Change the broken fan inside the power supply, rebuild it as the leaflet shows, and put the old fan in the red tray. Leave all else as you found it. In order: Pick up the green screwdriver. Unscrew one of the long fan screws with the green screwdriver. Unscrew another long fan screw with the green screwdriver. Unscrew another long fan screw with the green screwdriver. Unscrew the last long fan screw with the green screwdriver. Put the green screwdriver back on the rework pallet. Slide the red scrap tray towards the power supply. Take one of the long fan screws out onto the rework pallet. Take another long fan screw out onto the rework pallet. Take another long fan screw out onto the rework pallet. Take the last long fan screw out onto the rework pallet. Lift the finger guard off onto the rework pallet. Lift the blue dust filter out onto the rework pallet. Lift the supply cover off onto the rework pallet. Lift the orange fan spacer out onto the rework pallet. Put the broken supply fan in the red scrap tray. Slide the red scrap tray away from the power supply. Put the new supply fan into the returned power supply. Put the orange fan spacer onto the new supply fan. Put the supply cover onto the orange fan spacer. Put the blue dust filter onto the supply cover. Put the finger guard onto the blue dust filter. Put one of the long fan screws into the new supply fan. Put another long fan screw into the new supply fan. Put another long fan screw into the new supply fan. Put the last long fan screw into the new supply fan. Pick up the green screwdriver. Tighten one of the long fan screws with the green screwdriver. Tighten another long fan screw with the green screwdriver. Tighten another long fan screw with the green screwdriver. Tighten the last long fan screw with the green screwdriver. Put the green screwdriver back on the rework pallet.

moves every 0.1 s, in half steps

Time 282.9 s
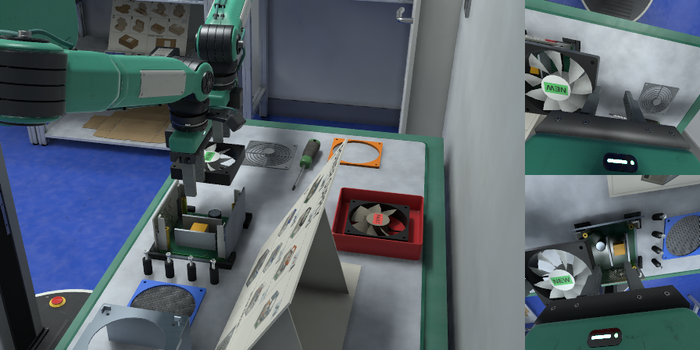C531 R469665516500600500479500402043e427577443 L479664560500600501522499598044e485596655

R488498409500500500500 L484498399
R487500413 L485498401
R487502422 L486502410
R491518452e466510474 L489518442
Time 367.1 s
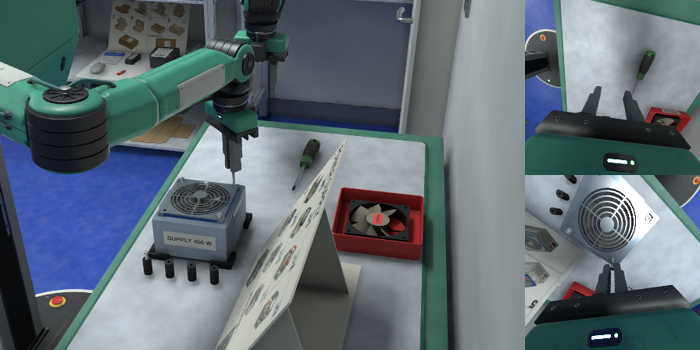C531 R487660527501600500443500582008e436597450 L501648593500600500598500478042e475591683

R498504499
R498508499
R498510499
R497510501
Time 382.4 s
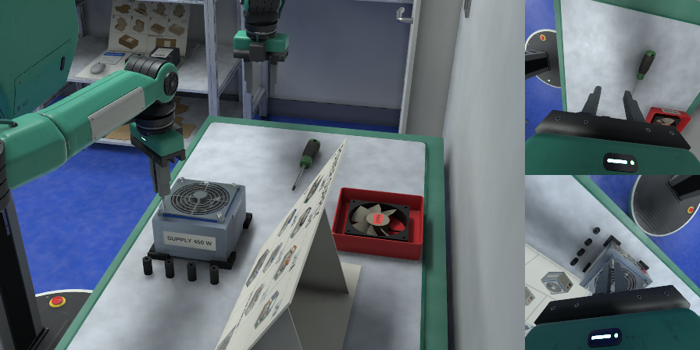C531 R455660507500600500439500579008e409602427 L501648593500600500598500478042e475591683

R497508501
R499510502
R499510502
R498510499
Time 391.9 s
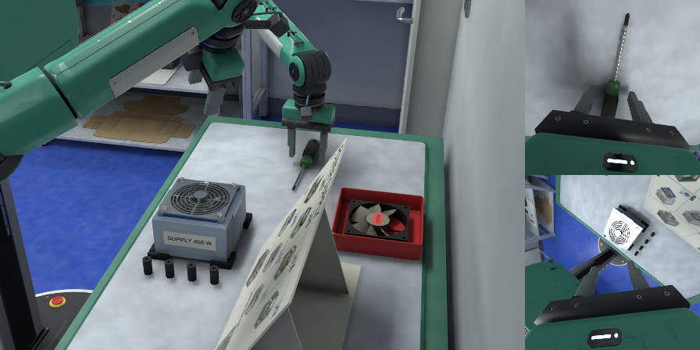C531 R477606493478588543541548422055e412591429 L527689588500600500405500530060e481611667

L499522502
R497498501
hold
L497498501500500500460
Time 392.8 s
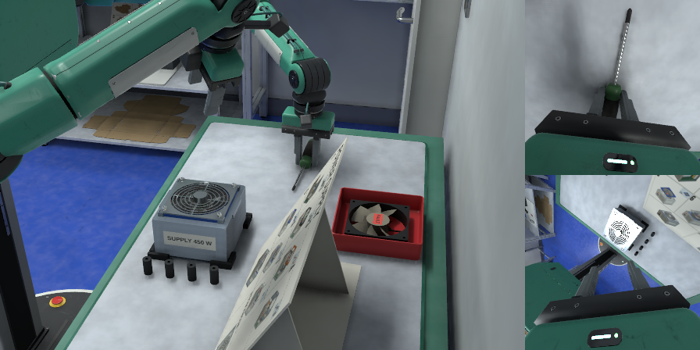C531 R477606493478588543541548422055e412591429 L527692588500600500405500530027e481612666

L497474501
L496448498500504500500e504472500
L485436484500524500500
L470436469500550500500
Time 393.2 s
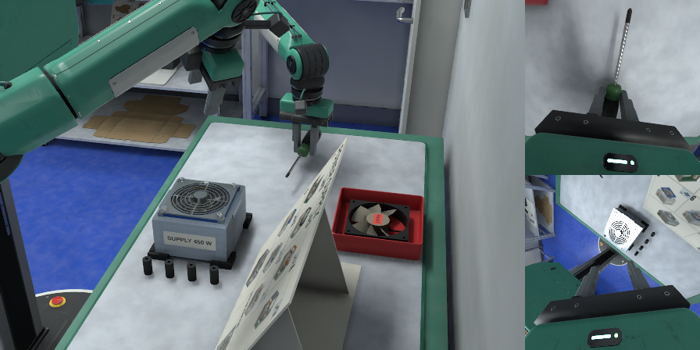C531 R477606493478588543541548422055e412591429 L526683587500600500407500538027e481607667

L460438453500574500500
L452440445500588500500e512474468
L449444442500592500500e512472464
L448444441500594500500e513472462
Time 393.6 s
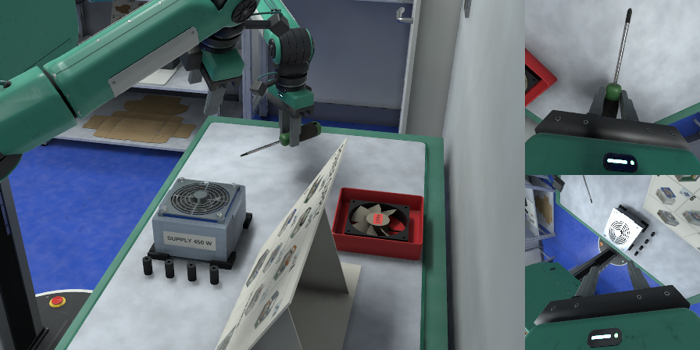C531 R477606493478588543541548423055e412591429 L514669573500600500456500590027e483601662

L449446444499590497500e511476461
L452448445500584496500e509476465
L455448444500576491500
L457458450498566486500
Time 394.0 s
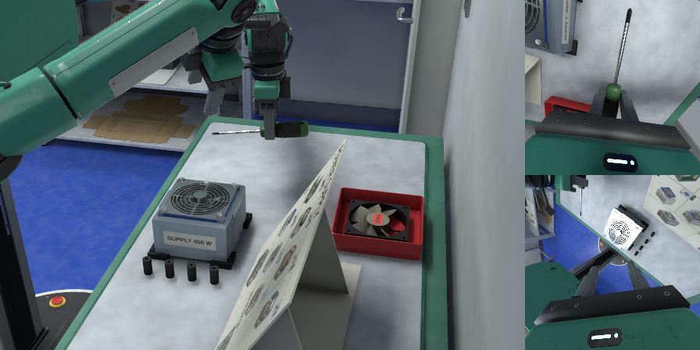C531 R477606493478588543541548423055e412591429 L505659563504600499510500600027e485595655

L460460451495556482500
L466464454494546480500
L468470455490538474500
L470472456485530471500e500484489
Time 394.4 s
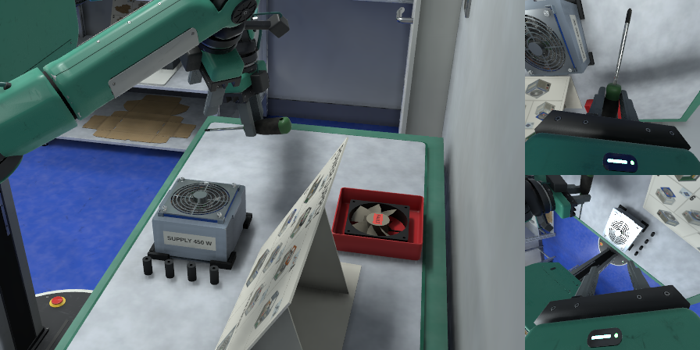C531 R477606492478588543541548423055e412591429 L497651550522597488548500588027e486591651

L470470456482526472500
L470470456482526472500
L468472455479526473500
L468472455477526474500
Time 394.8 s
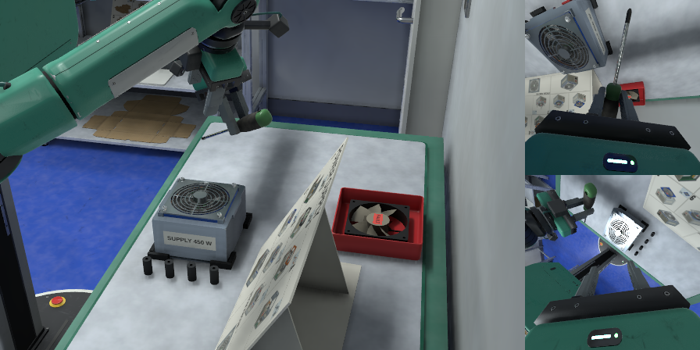C531 R477606492478588543541548423055e412591429 L491646541536589471563500578027e486589649

L466470454476526476500
R499498506 L466470454476526476500e501504498
R502502525 L466470454473526477500
R503508547 L463468455472526479500
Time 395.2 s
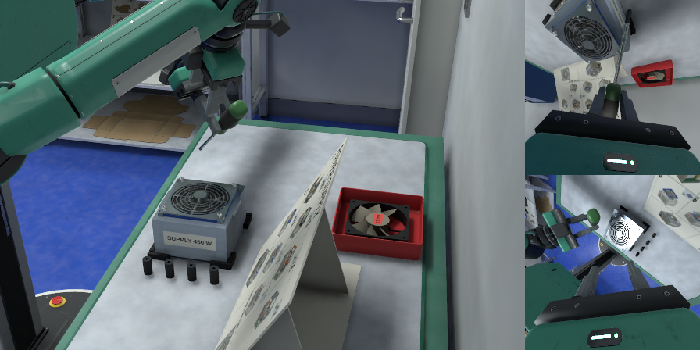C531 R478607496478588543541548423055e413592430 L483639529543571445579500562027e486591649

R506514569 L464470458473526481500
R509516577 L467470461475524482500
R507512567500502500500 L473476468478520486500
R505508548 L478482477483514490500
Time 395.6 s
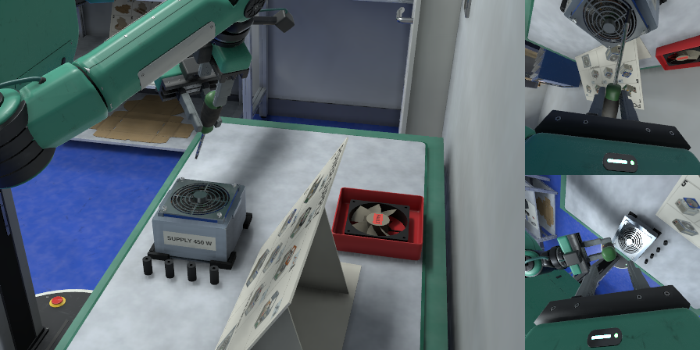C531 R480610510478588543540548422055e420593435 L477633521540555427588500548027e486597648

R499504526 L487490490491508496500
hold
L497498501
hold
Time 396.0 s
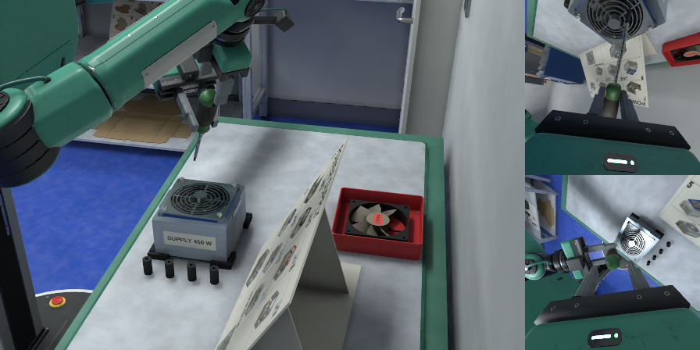C531 R480611512478588543540548422055e421593436 L476632520539553425589500546027e486599649

hold
hold
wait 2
R492518512
R487540523
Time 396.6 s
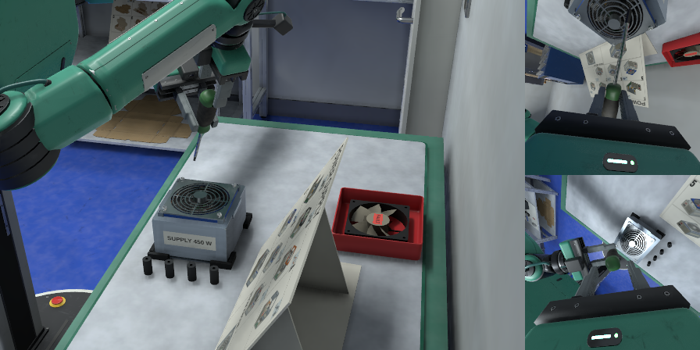C531 R479614513478588543540548422055e421594436 L476632520539553425589500546027e486599649

R485552528e502518501
R485552528
R486548527
R487542523
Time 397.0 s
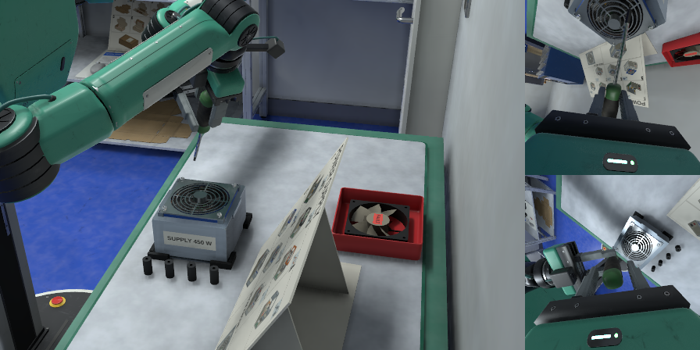C531 R477624518478588543540548422055e421598435 L476632520539553425589500546027e486598649

R493522515
R496506505
hold
R497498501500500500460
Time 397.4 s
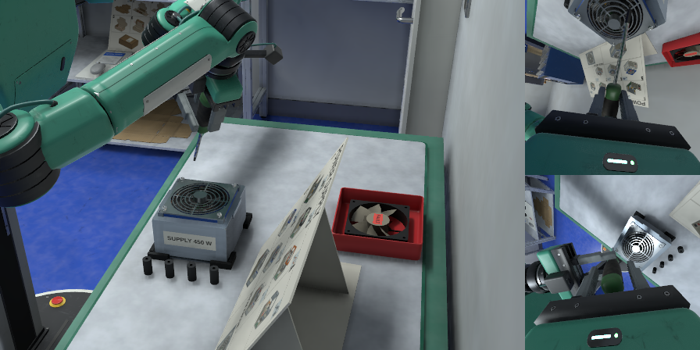C531 R476627520478588543540548422055e421600435 L476632520539553425589500546027e486598649

R498498504500500500460
R498498504500500500460
R499498502500500500468
hold
hold
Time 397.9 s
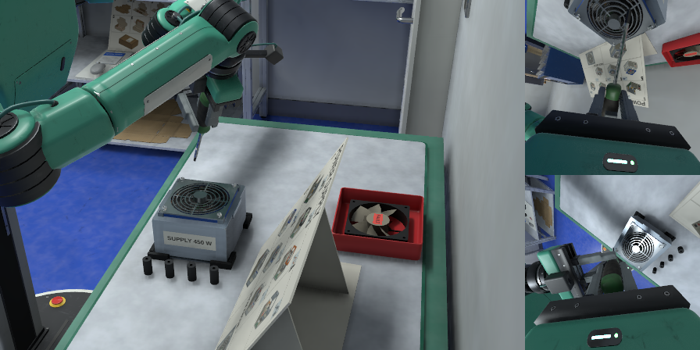C531 R476627520478588543540548422029e421600436 L476632520539553425589500546027e486598649

L497498503498500499523
hold
hold
L499498502
hold
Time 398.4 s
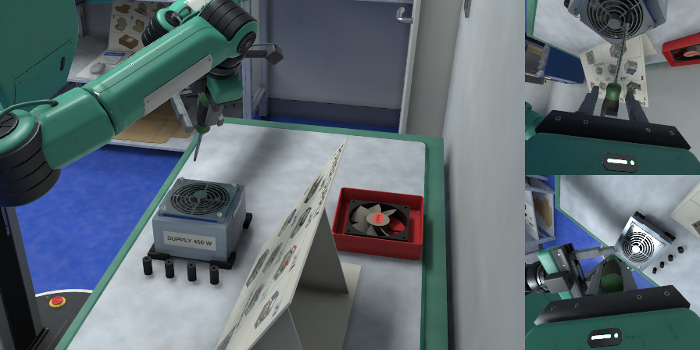C531 R476627520478588543540548422029e421600436 L476632520539553424589500546050e486599649

hold
L496496505
L489486519
L481474537e497476531
L477468551502498501500
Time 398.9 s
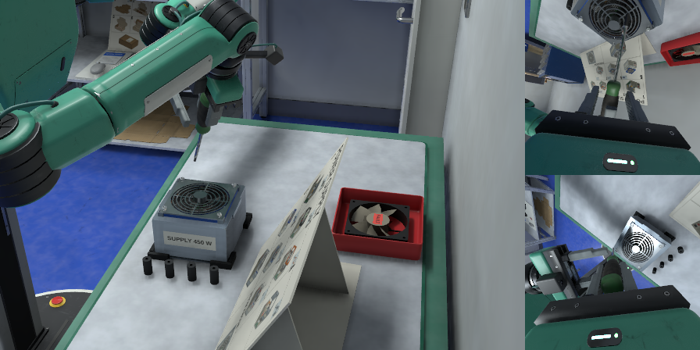C531 R476627520478587543540548422029e421600436 L474631522539553424589500546050e485596652

R497498503498496499500 L481470557502496501500
R492498503496480498500 L501490566505488504500
R489498506495462496500 L524508574507480508500
R485498509494446495500 L538520581510474511500e483494562
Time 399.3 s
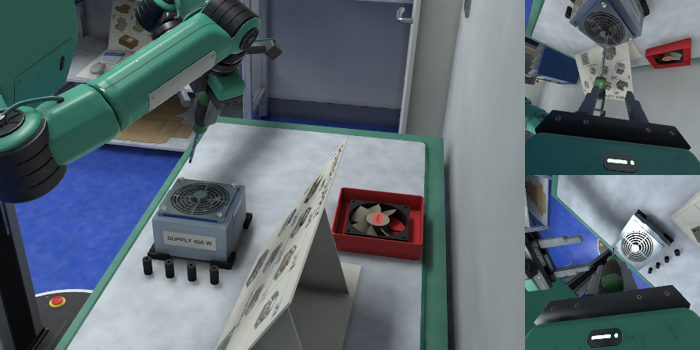C531 R475627520473589538552546428029e423599438 L474627538544557430584501554050e483593664

R483498508493434492500e539490535 L547528585509468513500e481494562
R481498507491426491500e534452533 L550530588511466514500e488500532
R481496507492426490500e524418529 L548530588512468512500e479500556
R484498506494426489500e520420529 L550532588511468514500e476504557
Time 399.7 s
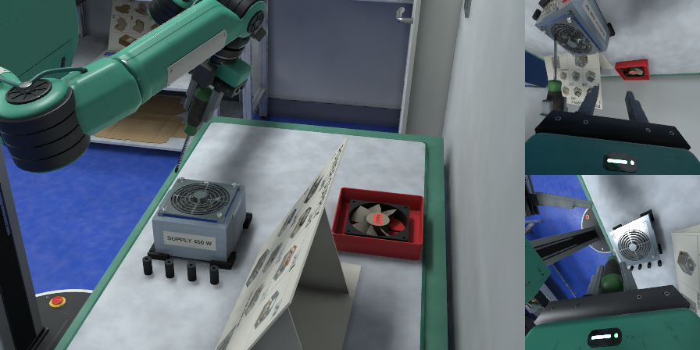C531 R471628521465592515585538463029e430590444 L485634557552567447569504572050e478593676

R486498507499426488500e516436527 L551532591511466514500e474504552
R488498508499426488500e513444525 L548532588512468512500e475504546
R488498508499426488500e513458525 L547530585512468512500e477502542
R488498508500426489500e505460518 L544528583512468512500e479502537
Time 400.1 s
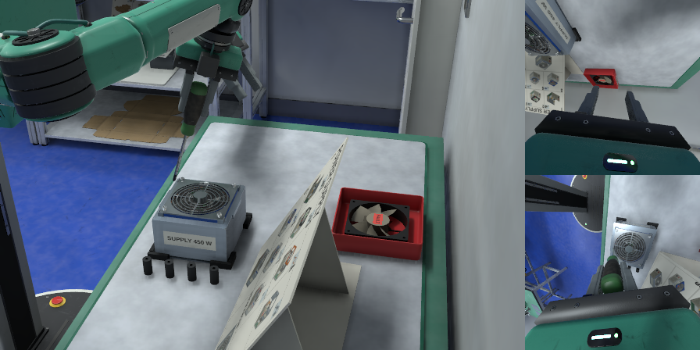C531 R469628523470595495594530516029e433577449 L497641576556576466548503587050e472593687

R488498508504426491500e502464514 L539528579510470511500e477504531
R489496510504426491500 L531522562509476509500e486502522
R489498510507426490500 L522514543506484507500
R491498511508426493500e503506499 L512504521503492503500
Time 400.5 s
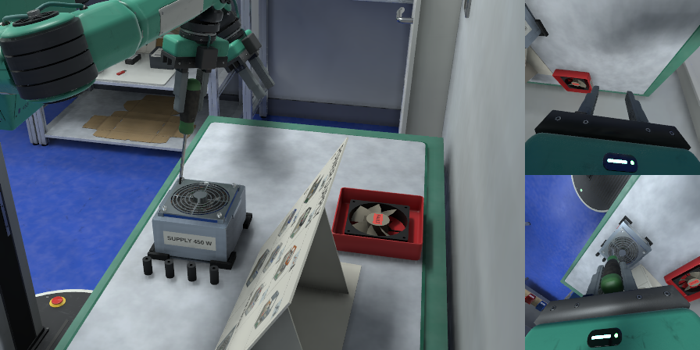C531 R467628525484598485572522565029e433574451 L505647590555581481532501595050e468594693

R491496511508426493500 L502500505502496501500
R488498512510426493500
R485498513511426496500
R486496516510426498500 L496496498
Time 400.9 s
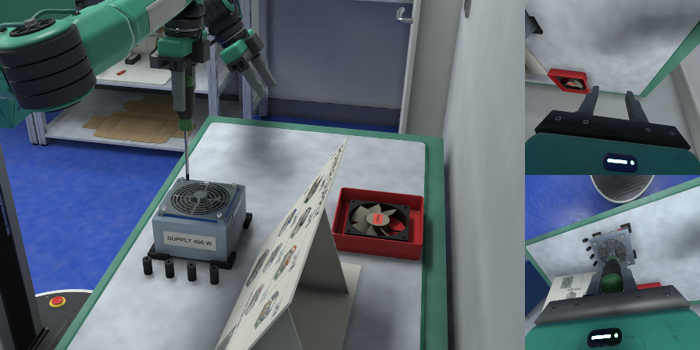C531 R465628528496599486532515594029e432575449 L505647591555582483530500595050e468593693

R486498516509426500500e497512492
R486498516510428502500
R486498516512428503500
R485498513510430502500
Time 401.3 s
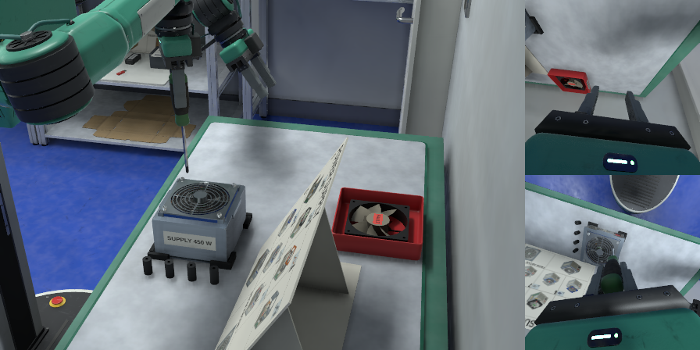C531 R463627532501600495470505595029e432579448 L505647591555582483530500595050e468593693

R486500511507438503500
R490510508505460502500
R493518506504480502500
R495512502
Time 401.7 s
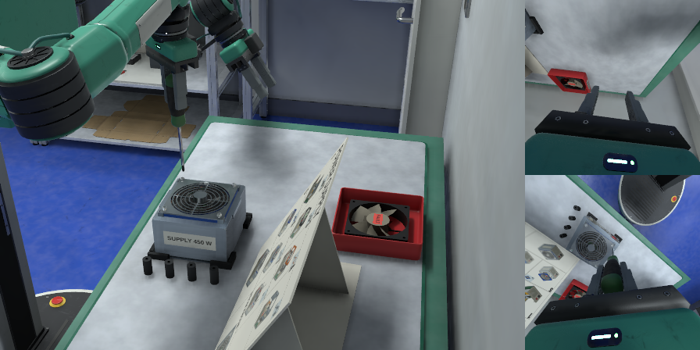C531 R461630534500600500441500581029e432583447 L505647591555582483530500595050e468593693

hold
R498498499
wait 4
L498498499
hold
hold
hold
R495500496
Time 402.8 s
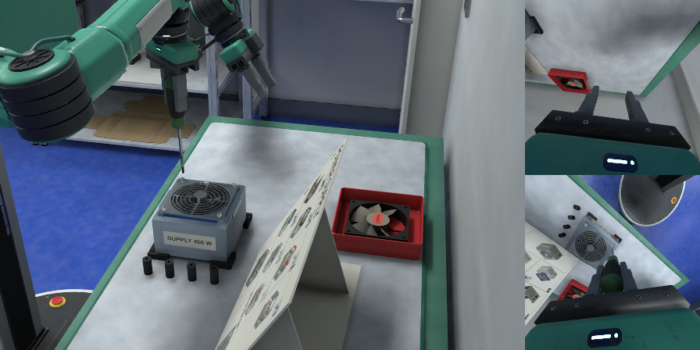C531 R461630534500600500441500581029e432584447 L505647591555582483530500595050e468593693

R493502490
R493504490
R495506496
R496510498 L498498499
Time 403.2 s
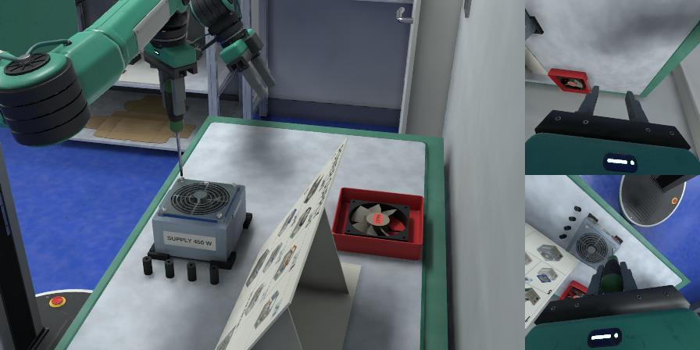C531 R460631533500600500441500581029e430585445 L505647591555582483530500595050e468593693

R498510499e500502500
R498510499
R498498499
hold
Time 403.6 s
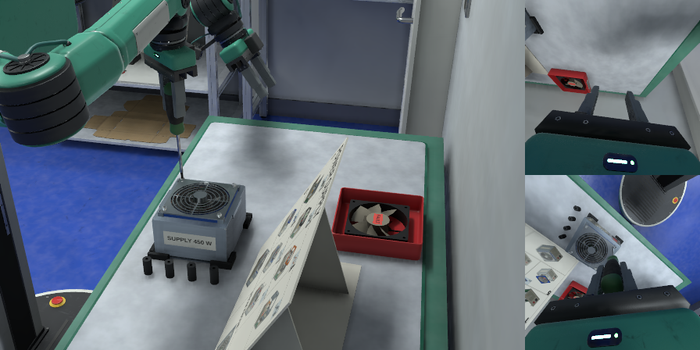C531 R460632533501600500441500581029e430585445 L505647591555582483530500595050e469593693

hold
hold
R496498500
hold
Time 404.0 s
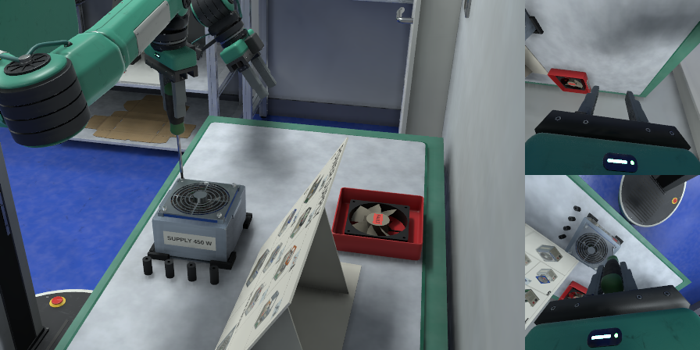C531 R460632533500600500441500581029e430585445 L505647591555582483530500595050e469593693

hold
R498502499
R497504501500506500500
R497506501500544500500
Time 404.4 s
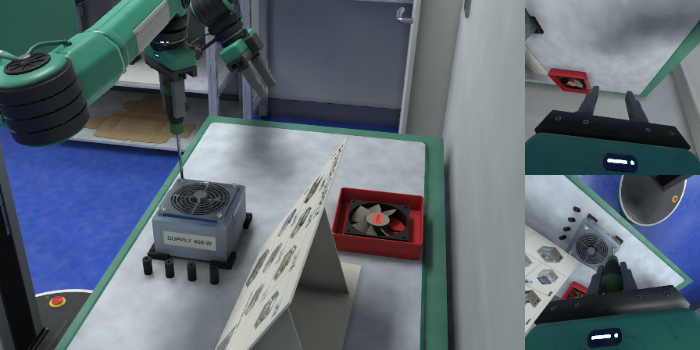C531 R460632533501600500446501584029e430585445 L505647591555582483530500595050e469593693

R497508503500586500500
R497508503502604501500
R497506503502608501500
R499506502502610501500e499488502
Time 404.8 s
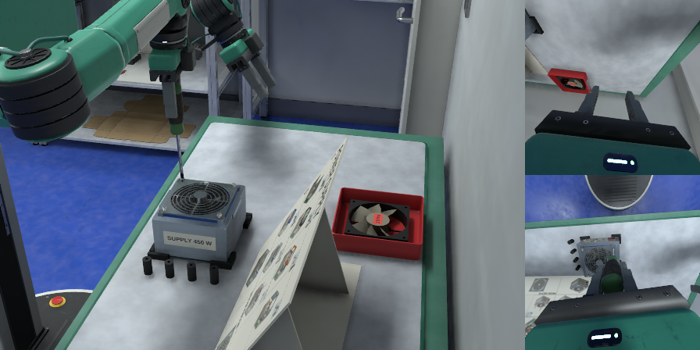C531 R460633533500600500520500598029e431583446 L505647591555582483530500595050e469593693

R499506502502608501500
R499506502501608498500
R499506502501608498500
R502506501500608500500e501488503
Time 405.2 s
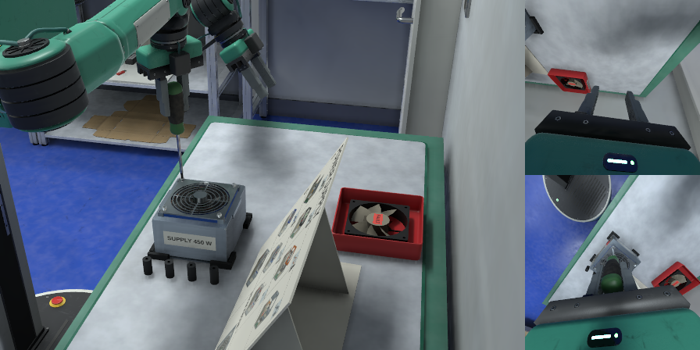C531 R460633534500600500585500552029e431580446 L505647591555582483530500595050e469593693

R502506501500610500500
R502506501501610498500
R501506498501608498500e498488504
R502506496500608500500
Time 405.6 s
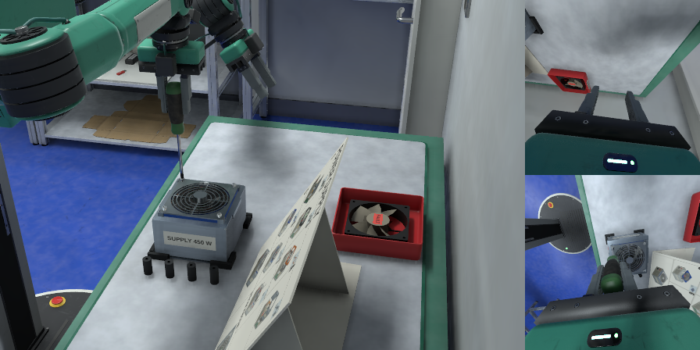C531 R461633534500600500596500472029e430577447 L505647591555582483530500595050e469593693

R502506496500608500500e498484504
R502506496500608500500
R502506496498606499500
R500506496498608499500e498484504
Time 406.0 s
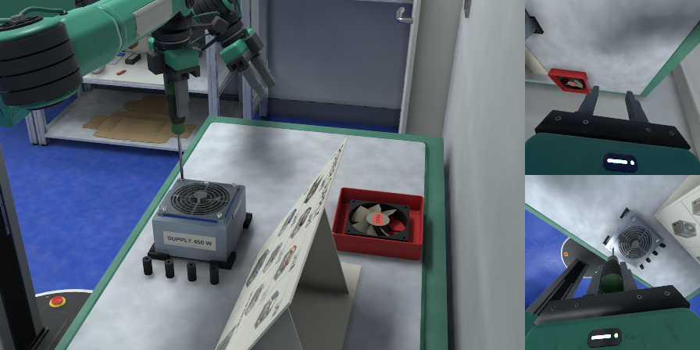C531 R462633534500600500546500411029e429573447 L505647591555582483530500595050e469593693

R499506493500608500500
R499506493500608500500
R498506495499608502500e498480505
R498506495497608501500
